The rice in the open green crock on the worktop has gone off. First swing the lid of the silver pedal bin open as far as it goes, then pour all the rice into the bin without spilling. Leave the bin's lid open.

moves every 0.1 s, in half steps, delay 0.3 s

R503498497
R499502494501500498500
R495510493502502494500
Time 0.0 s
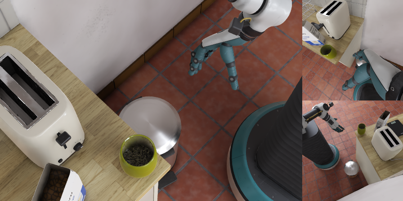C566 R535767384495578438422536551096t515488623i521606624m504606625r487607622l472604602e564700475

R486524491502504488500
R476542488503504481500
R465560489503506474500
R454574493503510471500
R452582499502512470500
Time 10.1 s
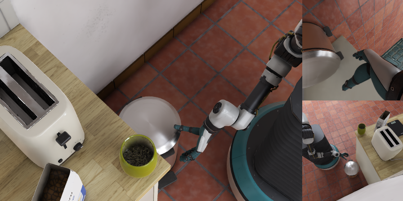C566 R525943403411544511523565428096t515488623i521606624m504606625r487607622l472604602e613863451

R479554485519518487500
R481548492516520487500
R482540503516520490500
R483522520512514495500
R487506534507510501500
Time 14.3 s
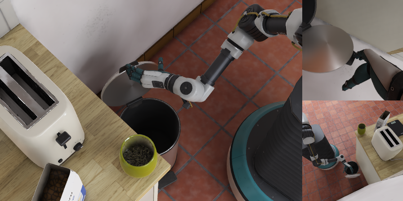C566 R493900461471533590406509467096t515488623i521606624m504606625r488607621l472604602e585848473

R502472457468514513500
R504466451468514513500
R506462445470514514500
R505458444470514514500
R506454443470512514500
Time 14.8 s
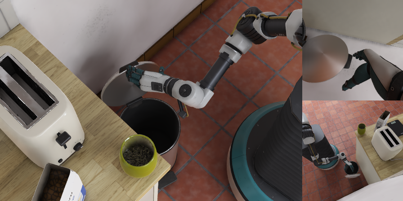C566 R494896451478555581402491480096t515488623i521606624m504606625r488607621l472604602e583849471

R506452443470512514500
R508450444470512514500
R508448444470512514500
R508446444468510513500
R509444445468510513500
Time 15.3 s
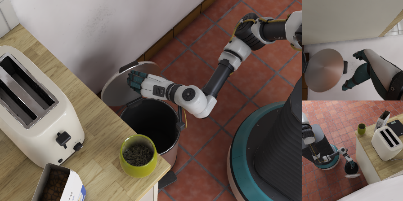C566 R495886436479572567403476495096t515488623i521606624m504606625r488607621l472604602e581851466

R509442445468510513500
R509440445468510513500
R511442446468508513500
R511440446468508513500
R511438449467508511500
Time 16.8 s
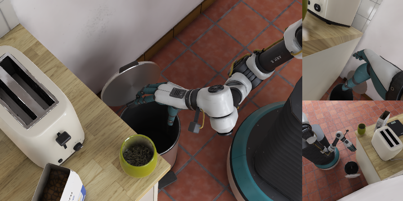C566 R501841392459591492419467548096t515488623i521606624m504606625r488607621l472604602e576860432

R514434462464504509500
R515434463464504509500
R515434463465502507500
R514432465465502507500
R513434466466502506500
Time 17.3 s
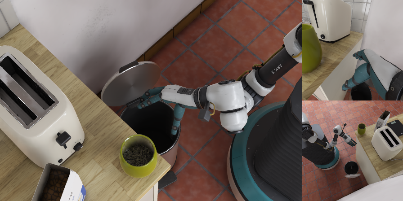C566 R504822379451579463423480561096t515488623i521606624m504606625r488607621l472604602e574857409

R513440469469502506500
R513448475473500504500
R510462482481500505500
R506476490487500503500
R505486494
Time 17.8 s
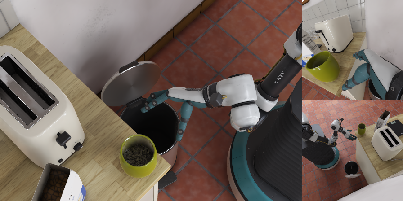C566 R506806370446563444425495566096t515488623i521606624m504606625r488607621l472604602e574852395

hold
hold
hold
hold
hold
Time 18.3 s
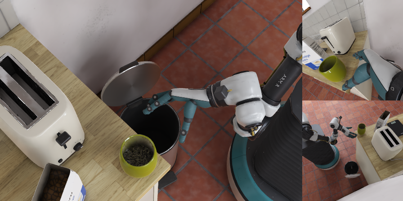C566 R507800367445556438425500566096t515488623i521606624m504606625r488607621l472604602e574850390

R506496502
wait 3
Rt500499500i500501500
Rt500493497i500508496m500504497r500501500
Rt498486492i500516491m500511493r500508496l500505497
Rt500481488i500520487m500520487r500516490l499509494
Rt500483487i500519486m500519486r500518487l498516486
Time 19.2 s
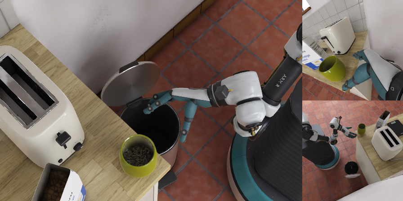C566 R508800367445556438425500566096t515487623i521606624m504607625r488607621l472604602e574850390

Rt502489490l498516484
Rt501495495i500506494m500506495r500507494
Rt498498498i500502497r500505495
Rt500499499l499503496
R499498494t500507507i500486511m500488510r500488509l501488511
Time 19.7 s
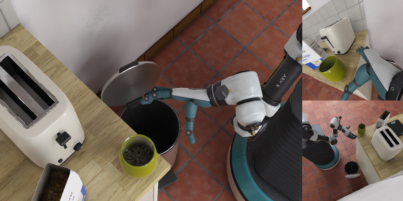C566 R508800367445556438425500566096t515465607i521629609m504629609r488627608l471620590e574850390

R492502485t501512509i500488510r500489509
R480508471t500511509i500486510m500487510r500489509l501493506
R466512453t500509506i500492505m500494504r500491507l500498502
R457516446t500506503i500494503m500494503r500496503
R457514448500500503500t500505502i500496502m500495503r500495503
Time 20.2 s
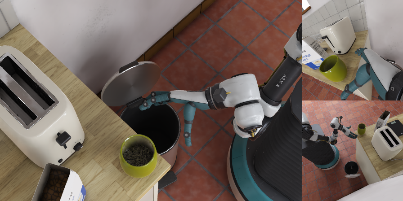C566 R506801365445556438425500566096t515472614i521619617m504620617r488620613l472609599e574850389

R463512456t500504502
R470510462t500501501i500497502m500498501
R474508468t500508502i500492503m500495501
R481504476t500499500i500500501m500499500
R490500487t500500501i500502499
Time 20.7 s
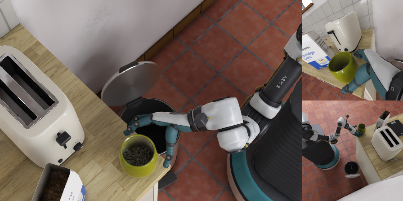C566 R494806351445556438425500566096t515481620i521611621m504612623r488612619l472609599e574848387

R498498496t500498500m500502500
hold
R503496500
hold
Rt500506502i500496502m500495502r500495503l500493504
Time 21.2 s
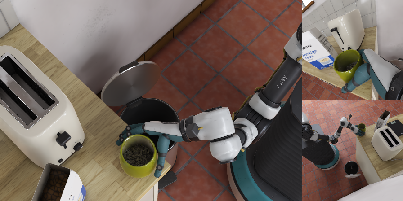C566 R491808347445556438425500566096t515483621i521610622m504611623r488612619l472609599e573847386

hold
Ri500496502m500495502r500495502l500495503
Rt500501501i500497502m500496501r500494501l500500501
Rt500500501m500496501r500495500
Rt500501501i500502499m500495500r500495500l500499501
Rt500499499m500495500r500496500l501496502
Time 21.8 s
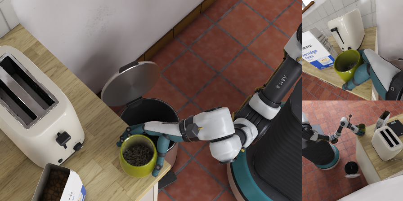C566 R491808347445556438425500566096t515489623i521606623m504606625r488606622l472603603e573847386

Rm500496500r500495500l500496502
Rm500495500r500495500
Rm500495500r500495500
Rt500499500m500495500r500495500
Rm500495500r500495500l500499501
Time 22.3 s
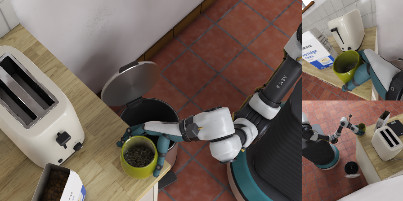C566 R491807347445556438425499566096t515485622i521606624m504598625r488597622l472598605e573847386

Rm500495500r500495500
Rt500509503i500496502m500499500r500501500l501497501
Rt500523505i500489503m500496500
Rt501536505i500482504m500492500r500501500
R504492501t501535503i500483503m500488499r500494500
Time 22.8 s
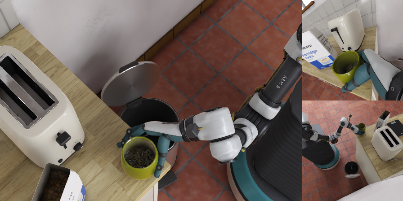C566 R491808347445556438425499566096t515483621i521604625m504594625r488593622l472595607e573847386

R505486504t500535503i499479502m500481498r500492501l499500500
R506476505t500535504i499477502l499499501
R508464506i500480501r501492500
R510462506i500484501r501493500
R510468506
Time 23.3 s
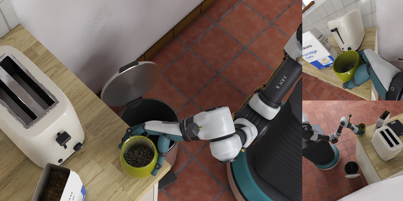C566 R491806347445556438425500566089t515491623i520596626m503595625r487594622l473590609e573846385

R507478504i500485502
hold
hold
hold
R508492512500502500500
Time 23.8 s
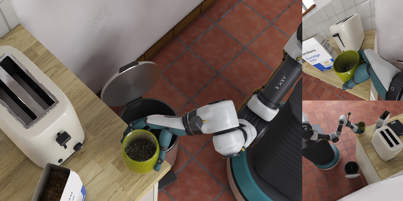C566 R492800348445556438425500566092t515490623i520597626m503596625r487594621l472590609e571843383

R512492526502506501500
R520492548503510503500t499537504
R527496567503512503500
R533504585506516502500
R535518592507520501500
R534538591510522498500
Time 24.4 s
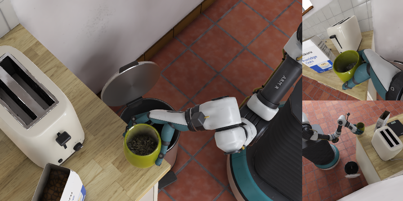C566 R494800354442556441428498569092t515490623i520597626m503596625r487594621l472590609e571845384

R529556581512520495500
R522572570514518493500
R518580559514516493500t498536504i501484502
R516586553515516492500
R514588548513514490500
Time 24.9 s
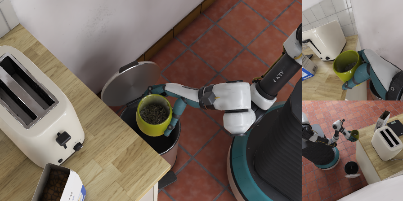C566 R501809378434560456441493580092t515489623i520597626m503596625r487594621l472590609e573854401

R513592544513514490500
R511594543513512490500
R511592540512510489500
R511594540512510489500
R509594539512510489500
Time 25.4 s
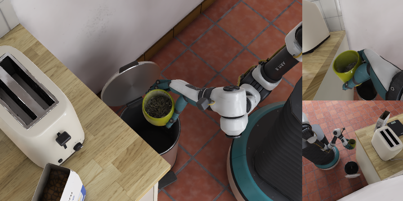C566 R505836394434571475453486587092t514489623i521597626m504596625r487594621l472590609e585864429

R511596540512508489500
R511594540512506489500
R509594542511506491500
R508592540509506489500
R509594542509506489500
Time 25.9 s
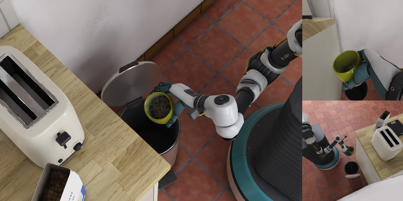C566 R507861404439578487458482589092t514489623i521597626m504596625r487594621l472590609e592864443

R509592542509504489500t499535504r501492501
R508592543509504489500
R507592545510504488500
R508590546510502488500
R508592546510502488500
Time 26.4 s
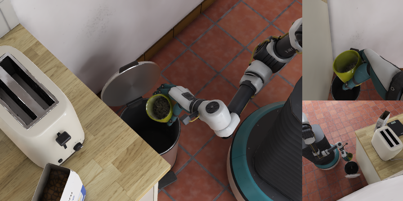C566 R509891417448585498460477589092t514490623i521597626m504596625r487594622l472590609e599862454

R507590548510502488500
R507588548510500485500
R506584546511498483500
R504582545514498483500
R504578542515496482500t500534504
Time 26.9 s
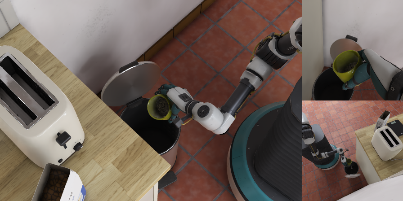C566 R510916429457590507460474588091t514490623i521597626m504596625r488594622l472590609e600862455

R502570538518494481500
R499562533519494480500
R496546523521492478500
R493532515525488476500
R491520505526486478500
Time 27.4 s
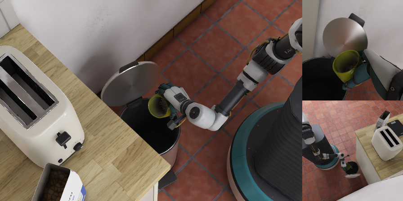C566 R511939442471594518452469582091t515490623i521597626m504595625r488594622l472590609e597863450

R488510498526486478500t497533504r500493500
R487502497528486479500
R485498496527484481500
R487496494525484479500
R488492493525484479500
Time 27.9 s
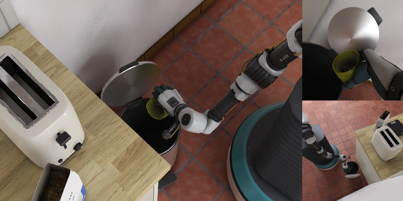C566 R509949446488592538437464569091t516490623i521597626m504595625r488594622l472590609e589864437

R488488493525482479500
R488484493524482481500
R488482490524482484500
R488482490523482485500t496533504m500481499
R489484491522482487500
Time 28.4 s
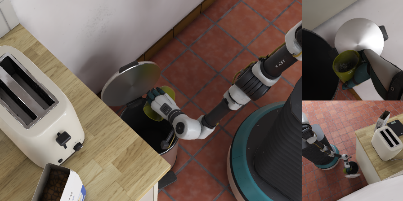C566 R505948445498580560419463546092t516489623i521597626m504595625r487594622l472590609e580862425

R489482491522482487500
R491482489522482487500
R489482488520480488500
R491484489520480488500t495532504r501493501
R491484492522480490500
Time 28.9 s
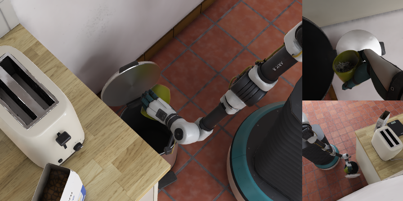C566 R502945443497566575408468524092t516489623i521597626m504595626r487594622l472590609e577860420

R492484491522480490500
R492484491520480491500
R492486491520480491500
R494486492520480491500
R493486489520480491500
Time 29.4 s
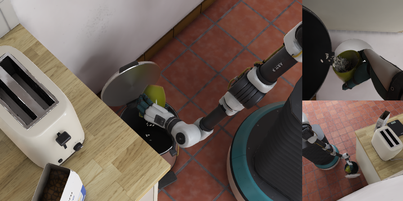C566 R499941441489552584403475503092t515489623i521597626m504596626r488594622l472590609e576860419

R496486489522480492500
R497486487521480494500
R499488489521478494500
R499488489524478494500
R499486489525480495500
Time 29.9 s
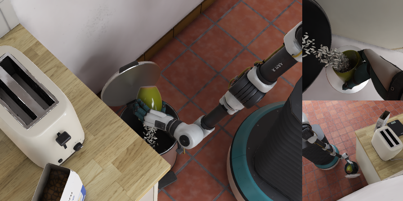C566 R496938438474535590403486478092t515489623i521597626m504596626r488594622l472590609e576860420

R500486487525478495500
R502488488526478493500
R503488490527480496500
R503488490524482496500
R504492493518486497500
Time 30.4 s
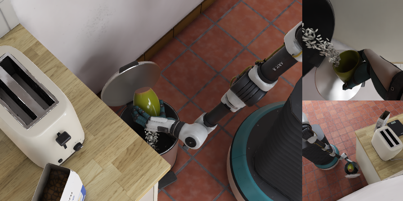C566 R495935435457516589410499457092t514489623i521597626m504596626r488594622l472590609e578861423

R504494495511490499500t497531504m500480499r500494500
R501492496506496499500
hold
R502494501500500500500
hold
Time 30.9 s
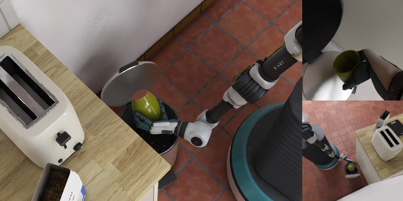C566 R494934432446502584416509446092t514489623i521597626m504596626r488594622l472590609e579861424

hold
Rt498531504r500493501
hold
hold
hold
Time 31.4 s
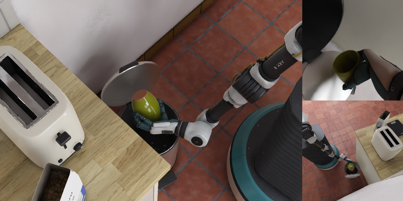C566 R494934433446502584416510446092t514489623i521597626m504595626r488594622l472590609e579862424

R500494500
hold
hold
R503494500
Rt499531504r501494500
R503492500499500502500
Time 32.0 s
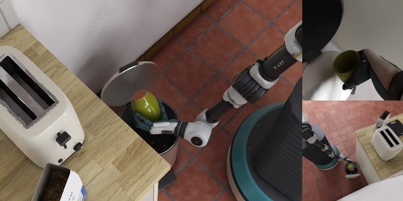C566 R494934433446502584416510446091t515489623i521596626m504595626r488594623l472590609e579861424

R500486500496502505500
R497476500491504511500
R497464500483508517500
R497456500479510519500
R500452500476512522500
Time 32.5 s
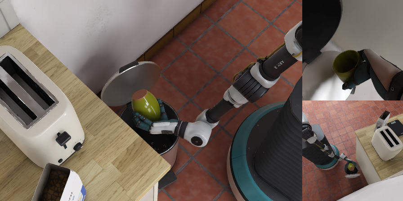C566 R494933432446503584416508446091t516490623i521596626m504595626r488594622l472590609e580862425

R502448501475512524500
R502446501474512522500
R502442501474512522500
R501438498474512522500
R501438498473512519500
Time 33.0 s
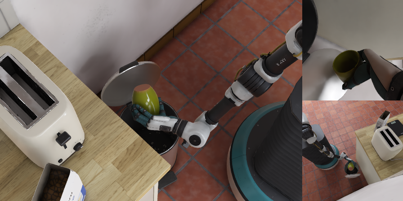C566 R494921433454512588412480457091t516490623i521596626m504595626r488594622l472590609e585863433

R501436498472510518500
R503434497471510520500
R503434497471510520500
R504434495472510518500
R505430494472510518500
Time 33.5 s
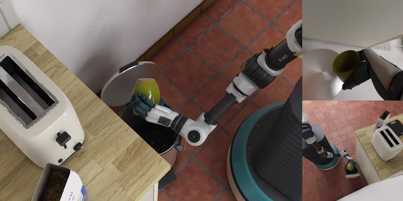C566 R494906432460529587414454475091t516489623i521596626m504595626r488593622l472590609e589863441

R505430491470510517500
R503428490469508516500
R505426488469508516500
R506426487469508516500
R505424481469506516500
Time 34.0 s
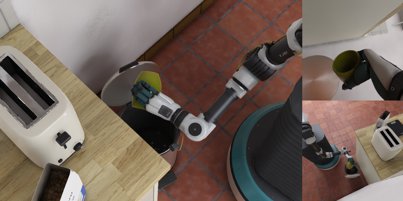C566 R494890430461547579422437499091t516489623i521596626m504595626r488593622l472590609e589862446

R506424477469504516500
R505420473467504514500
R506420471467504511500
R506420468467502511500
R504418464467500511500
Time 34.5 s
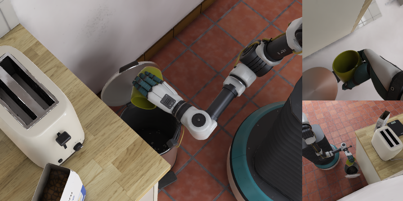C566 R495871425458564564432431524091t516489623i521596626m504595626r488593622l472590609e585861448

R505416460467500511500
R505414457467498511500
R503418456467498511500
R504418454467496509500t497532504r500494500
R503418453467494509500
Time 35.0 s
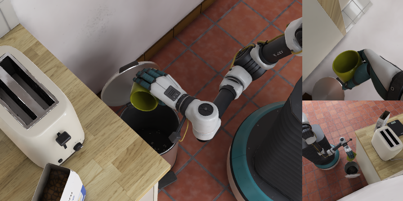C566 R496852416452575544439435544091t516489623i521596626m504595626r488593622l472590609e580860443

R503420453467494509500
R503422450467492509500
R504424449467492509500
R502426447467492509500
R501428446467490509500
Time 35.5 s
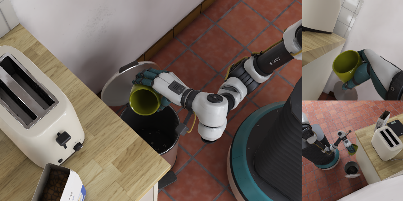C566 R496830401443581514441448562091t515489623i521596626m504595626r488593622l472590609e571858424

R499430445467490509500
R499432442466488506500
R500440438466488506500
R500446435466488506500
R496454429466488503500
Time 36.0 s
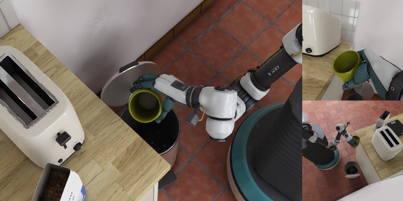C566 R495811385438577484439465571091t514489623i521596626m504595626r488594622l472590609e566851403

R494462422467486502500
R493476418467486502500
R491490417469488500500
R491504427473490498500t500532504r501493501
R493518442480492499500
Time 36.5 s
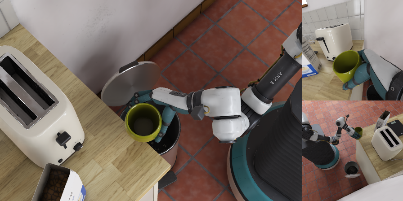C566 R493800366439567457432483571091t514489623i521596626m504595626r488594622l472590609e566845389

R497526463487494500500
R498528483493496499500
R501524496
R503518503
R503508503502500501500
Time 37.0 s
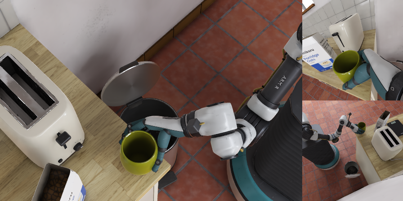C566 R491803347445556438426500567091t515490623i521596626m504595626r488594623l472590609e572845385

hold
hold
Rt499524504i500489501m500486499r500495500
R503494503t500508502i500496501m500495500r500498500
Rt500499499i500501500m500501500r500501500l500501500
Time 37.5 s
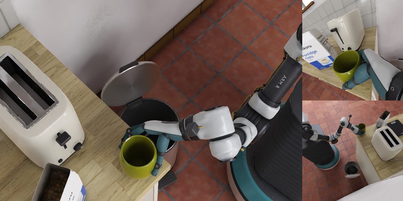C566 R491807347445556438425500566091t515490623i521596626m504595626r488594623l472590609e573847386

R506494505t500497498i500503500m500503500r500504500l500503499
R511490509t500496497i500504500m500505500r500506500l500505498
R517488514t500487493i500522489m500524491r500523493l500521488
R526486525t500485492i500518491m500521492r500519493l499524484
R534484534t499491495i500514492m500515493
R545476546t500498498i500505496m500505496r500508495
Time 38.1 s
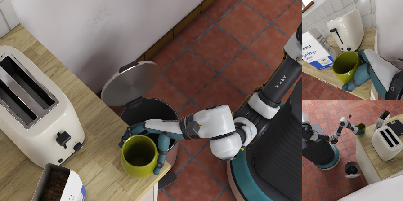C566 R491807348445556438425500566096t515486621i521600626m504598626r488597623l472593608e573847387

R550474552r500505497l500503497
R550474552t500501500l499503497
R546476548i500501500m500501500
R534482534501502498500t500499500l499503497
R522488521
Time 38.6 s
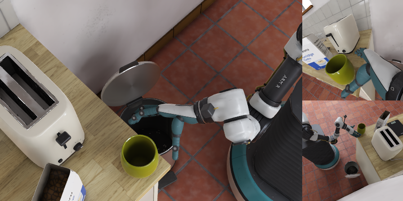C566 R502802360445556438425500566096t515474615i521619615m504619617r488620613l472614595e574849388

R511492509
hold
hold
hold
hold
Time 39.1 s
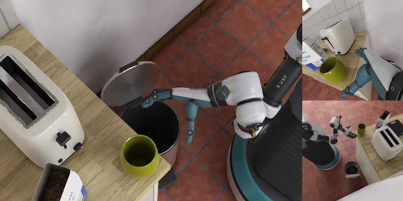C566 R508799367445556439426500567096t515474615i521620615m504620617r488620613l472614595e574849388

hold
R506498499
hold
hold
hold
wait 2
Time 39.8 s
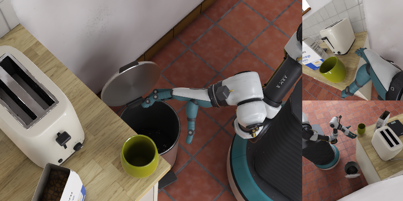C566 R508799367445556439426500567096t515473615i521620615m504620617r488620613l472614595e574849387

hold
hold
hold
hold
hold
